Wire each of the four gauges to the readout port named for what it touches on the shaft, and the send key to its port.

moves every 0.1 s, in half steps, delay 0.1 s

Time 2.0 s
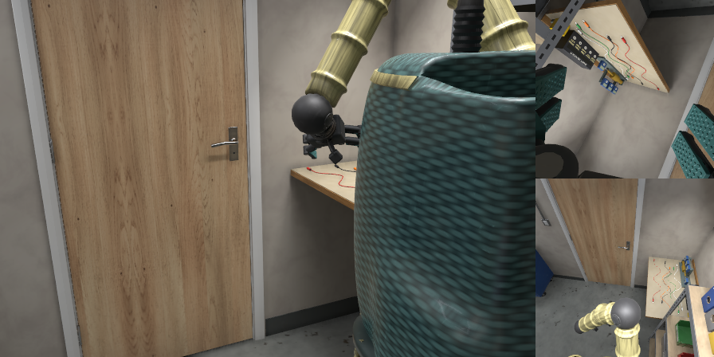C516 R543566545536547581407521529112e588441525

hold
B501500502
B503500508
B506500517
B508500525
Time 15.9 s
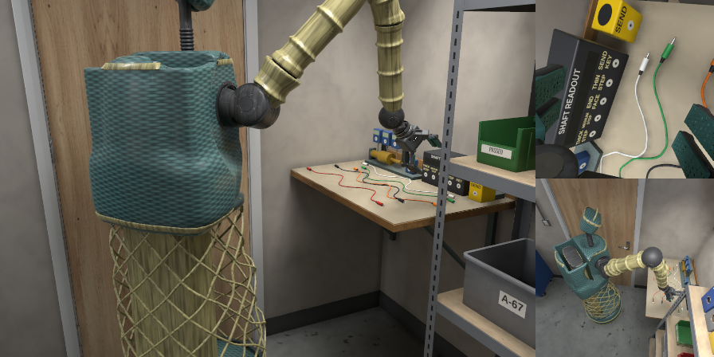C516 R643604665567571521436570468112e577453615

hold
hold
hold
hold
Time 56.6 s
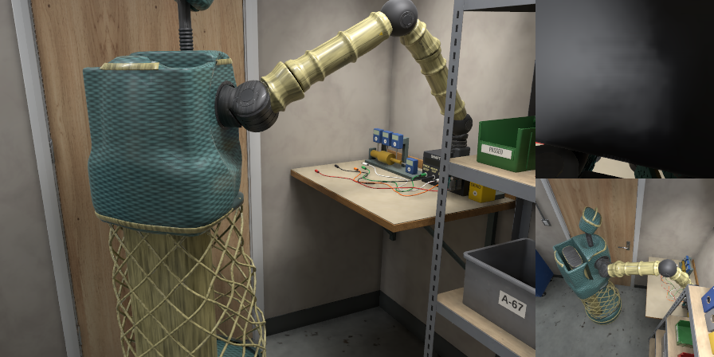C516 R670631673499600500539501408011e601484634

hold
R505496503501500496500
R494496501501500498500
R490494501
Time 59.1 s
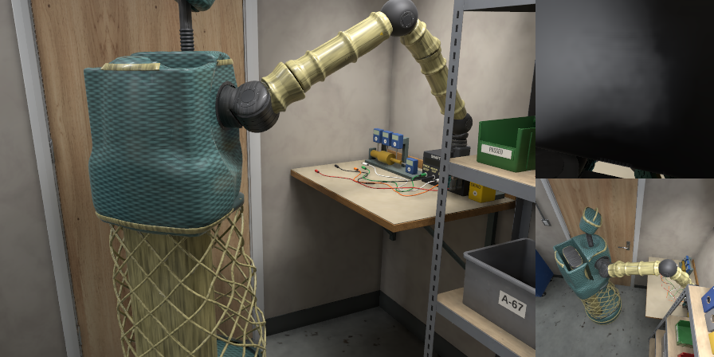C516 R671630673499600500539500408011e601484634

R505498503
R507498504
R503498502
R500498500501500498510
R500498500501500498507
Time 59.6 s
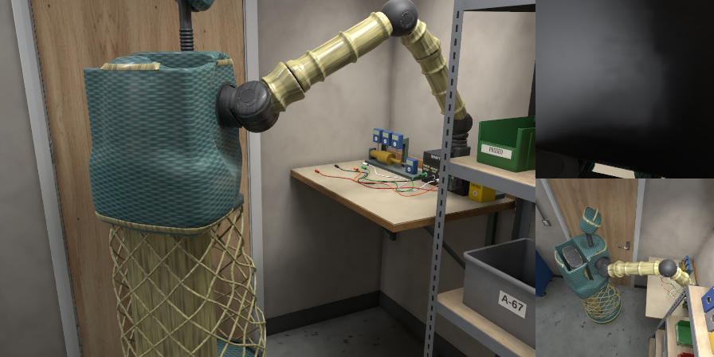C516 R671630673500600500539500408011e601484634

hold
hold
R497498501
R494498498
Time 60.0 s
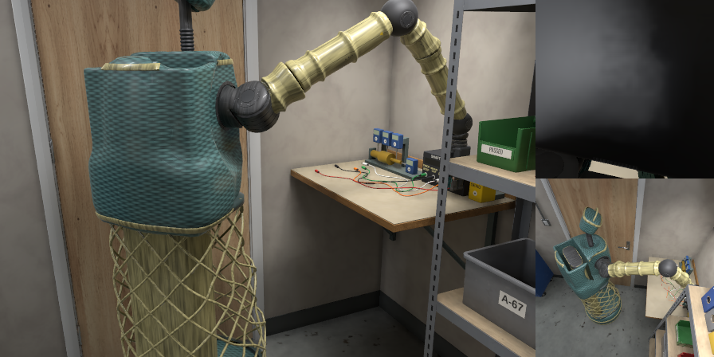C516 R672630674500600500539500408018e601484634

R488498497
R484498495
R484496495
hold
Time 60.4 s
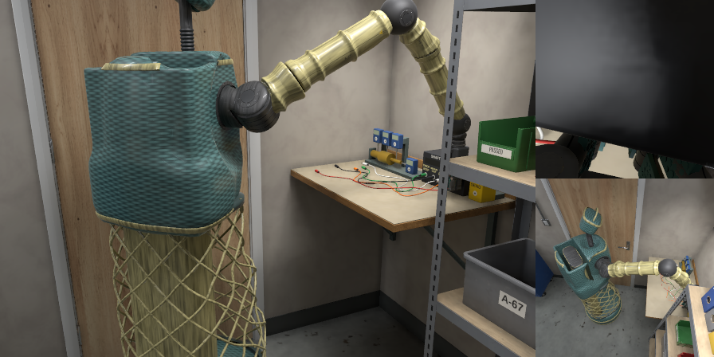C516 R670631673500600500539500408018e600483634

R496498499
hold
R500500500499500502482
hold
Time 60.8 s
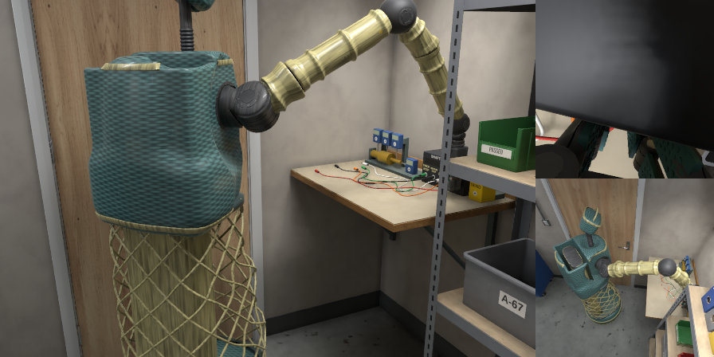C516 R669630672500600500539500408018e600482634

R497498501
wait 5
R497496501
hold
hold
R501496503501500498500
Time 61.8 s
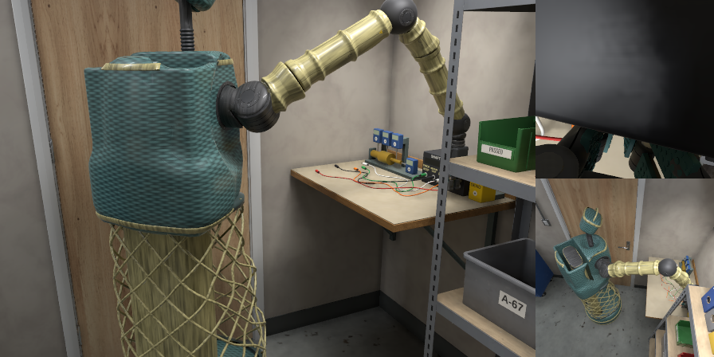C516 R669630672499600500539500408010e600482634

R506494506502500497500
R512494508
R516494508501500496500
R516494508502500494500
R518494509
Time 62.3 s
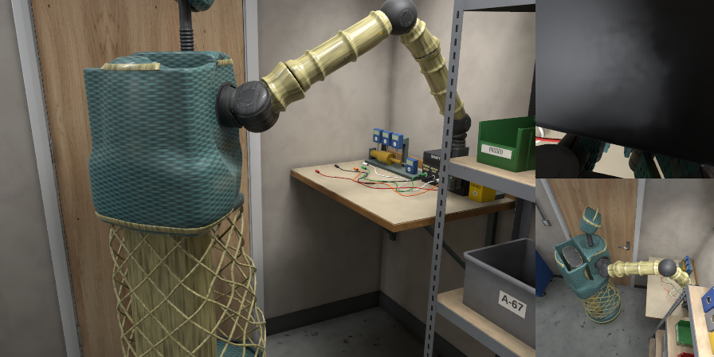C516 R670630673500600500539500408010e600483634

hold
hold
R514496507
hold
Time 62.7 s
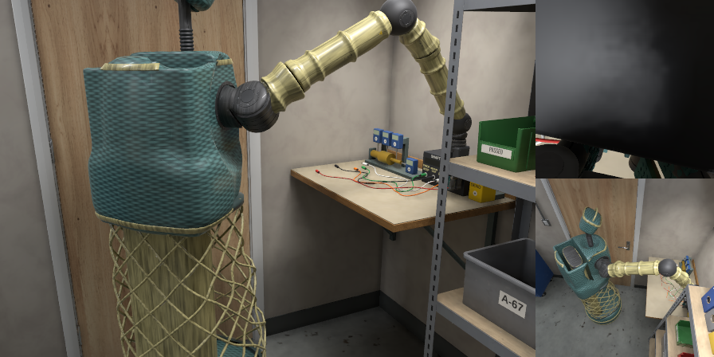C516 R670630673500600500539500408011e600484634

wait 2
R513496506
R514496507
hold
R514496507
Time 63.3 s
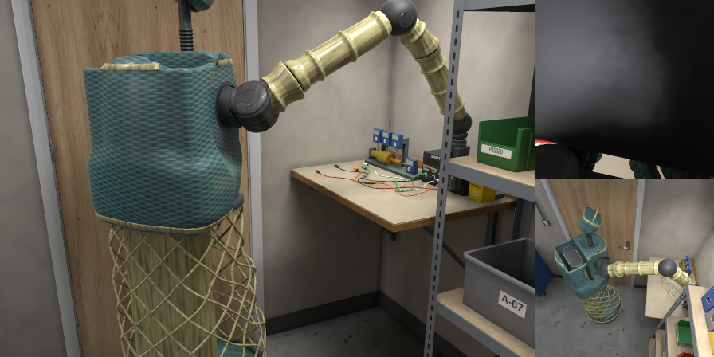C516 R671630673500600500539500408010e601484634

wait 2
R504496505502500497500
R496496499501500498517
R493496500
hold
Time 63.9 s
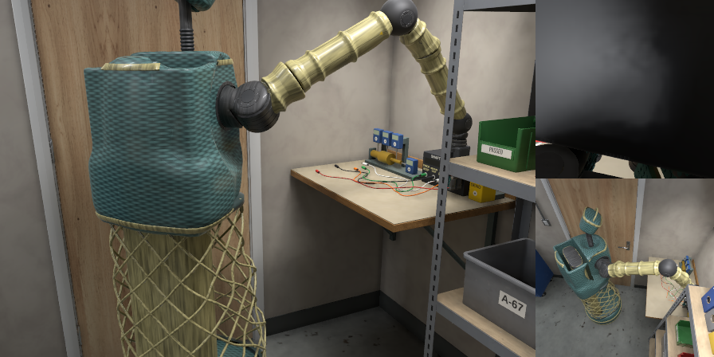C516 R671630673500600500539500408011e600483634

hold
R494492501
R486476503
R477456514500498500500
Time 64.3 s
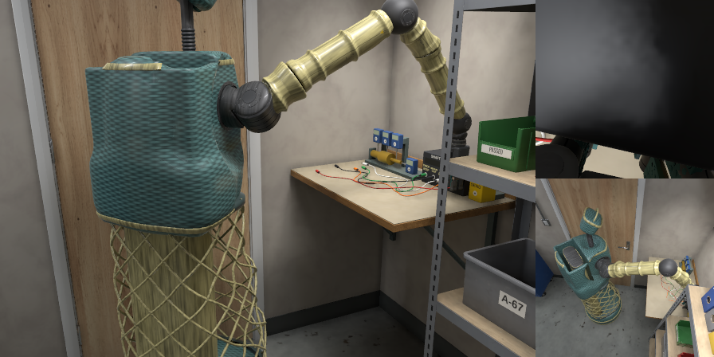C516 R670630673500600500539500408028e599482634

R462450547500490500500
R452454581500478500506
R446466604498462499500
R447476614500450500500
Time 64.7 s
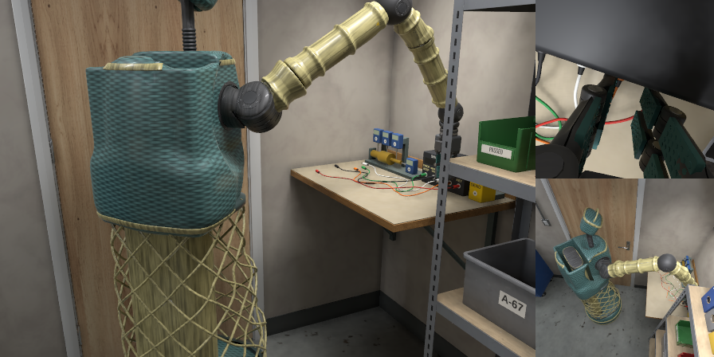C516 R664621682500600501546500411030e593474638

R449482615500448500500e503512528
R453484612502448501500e506516528
R457488610501446503500e501516534
R459490610501446503500e499514538
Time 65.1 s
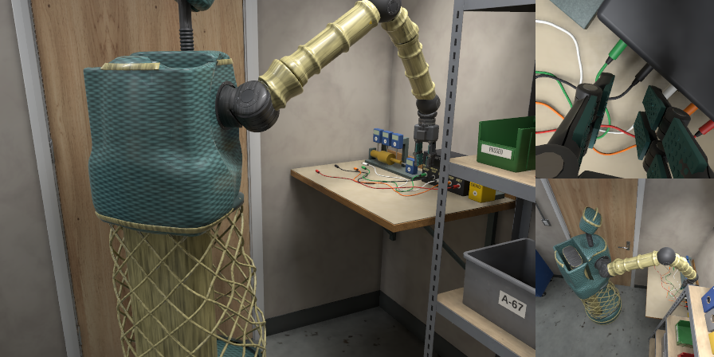C516 R651615708501600500576499435034e591473647

R455492612502446501500
R451492616503446499500
R446498615503448499500
R447506614502448501500
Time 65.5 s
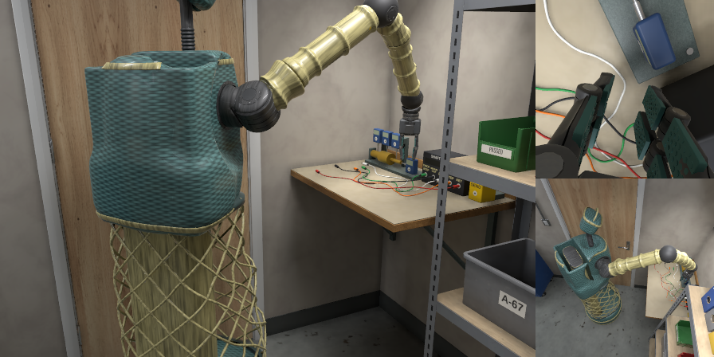C516 R642614732500600500596500472034e590477657

R452512614502446501500
R455516612502446501500
R453516612502448501500
R450516613501448498500
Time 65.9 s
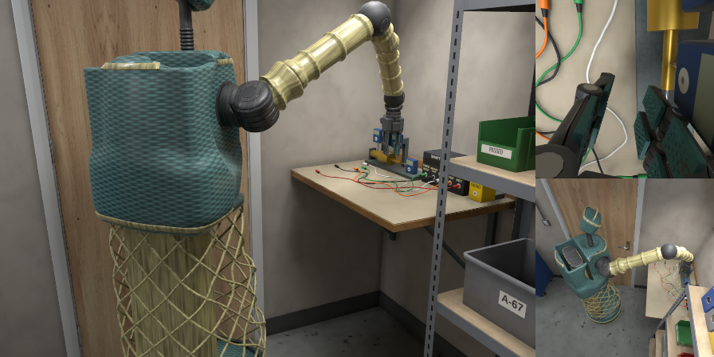C516 R631616757500600500599500512034e589485671

R450516613501448498500
R453522608502450501500
R464534589502464501500
R474544565503478499500e490552548
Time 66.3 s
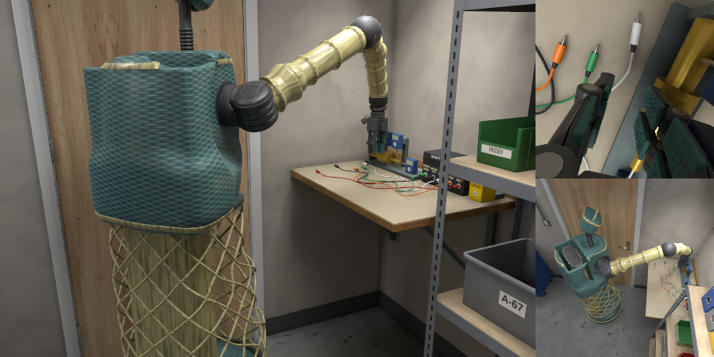C516 R621620779500600499589500545034e586496687

R481550536e499548531
R488562518
R490564512492496505500
R486564510
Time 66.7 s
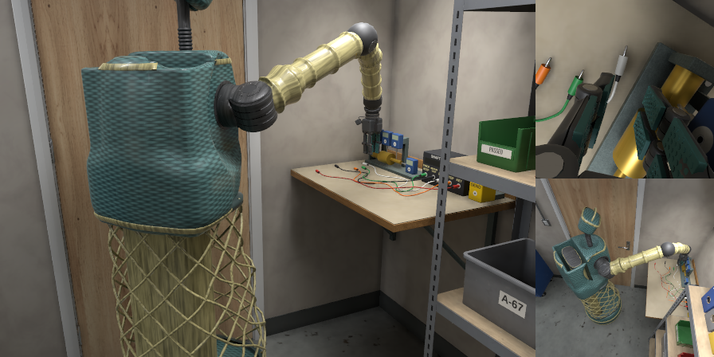C516 R618622789503600504583495556034e585500692

hold
R503510509497500501500 B500500500
hold
hold
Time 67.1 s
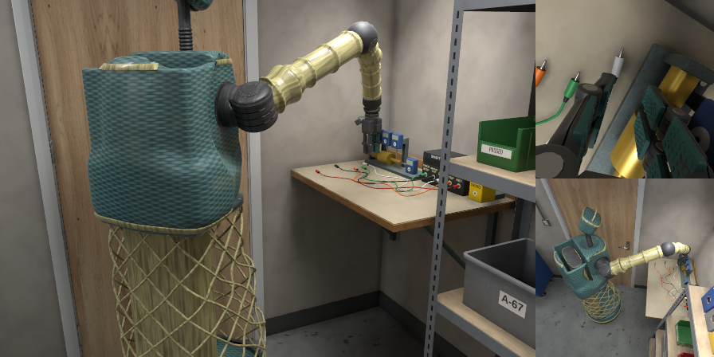C516 R618622790505600507583492554033e584499691

R503508499
R509502494
R505502489497502505500
R494500487495508508500
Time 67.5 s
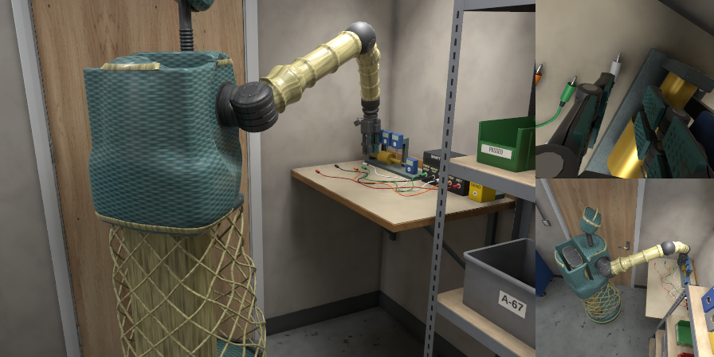C516 R617623791505600505583492556034e583499693

R487506484492514509500
R482514484491516511500
R485524486493514507500
R495528497
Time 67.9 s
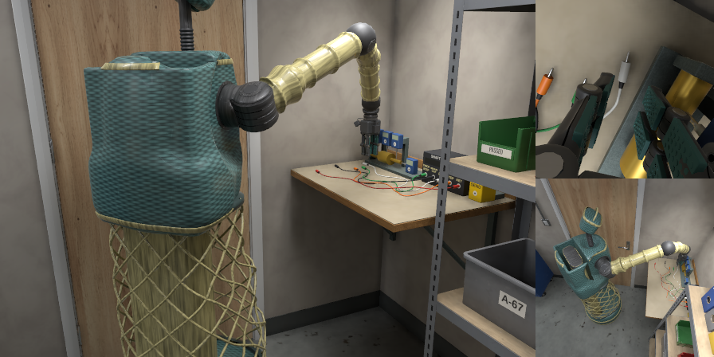C516 R615625789500600501587499550034e583500693

R496528502499502502500
R496520502
R498510499
hold
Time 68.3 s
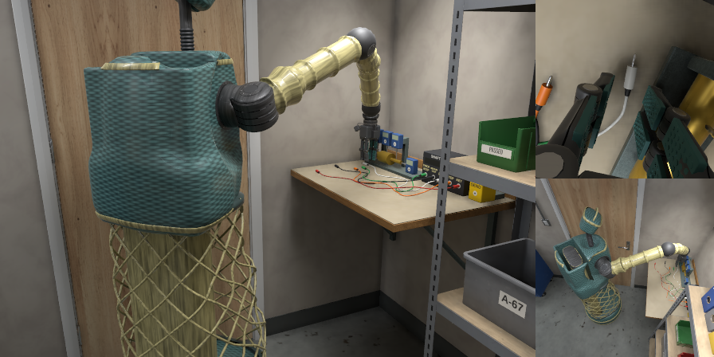C516 R614630788499600500588502547034e583504695

R500498500
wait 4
R500500500
hold
hold
hold
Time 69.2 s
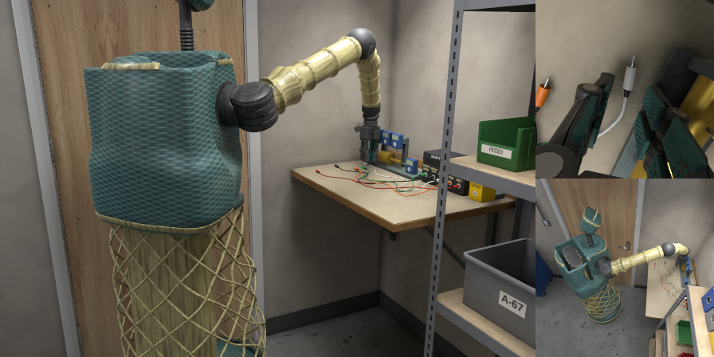C516 R615631789499600500588501547034e584504695

R494516501501500498493
R492534502
R493536503499500497500
R498528503
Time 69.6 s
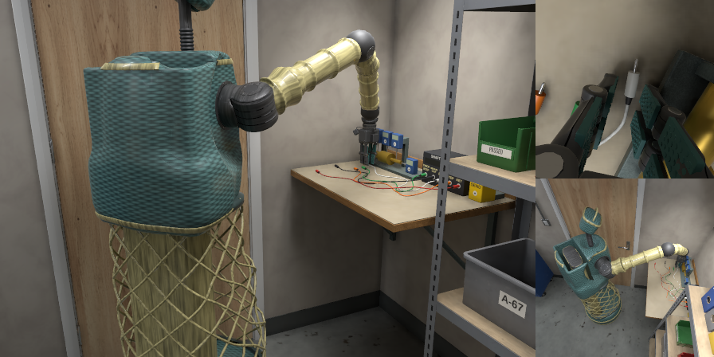C516 R614635789499600500588501547027e583506696

R498514499
hold
hold
R500506500500500500490
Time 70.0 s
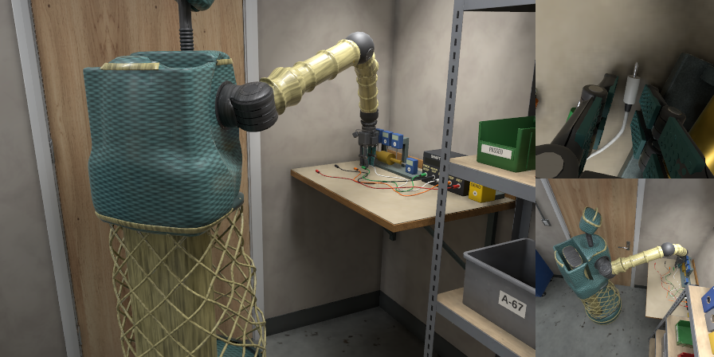C516 R614638789500600500588500547027e583508698

R500506500500500500490
R500506500497500501490
R500504500498500499483
hold
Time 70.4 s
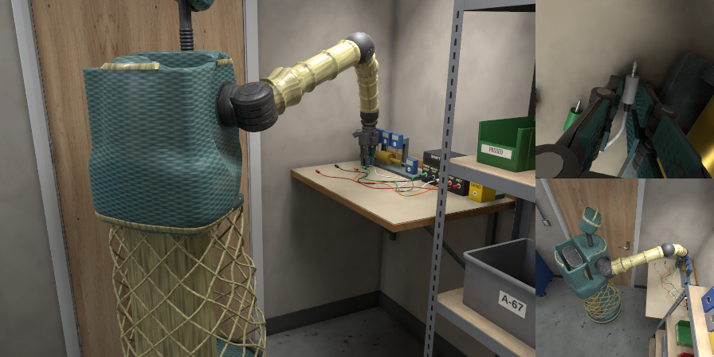C516 R614638789500600500588500547013e583508698

hold
hold
hold
R487480494
R477456485499504502500
